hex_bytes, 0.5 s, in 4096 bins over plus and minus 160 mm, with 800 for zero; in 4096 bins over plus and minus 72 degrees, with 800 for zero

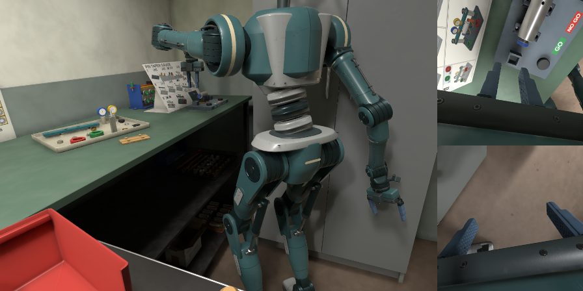R 694 687 931, 31 94 -16, 43 -29 -85, 110. L -140 152 1365, -2 100 1, 96 3 -27, 29. Base. Camera 1181, -2 34 94, 100 5 0

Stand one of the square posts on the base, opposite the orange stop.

8008008008008008000002716667B98058016B4BC0800800800
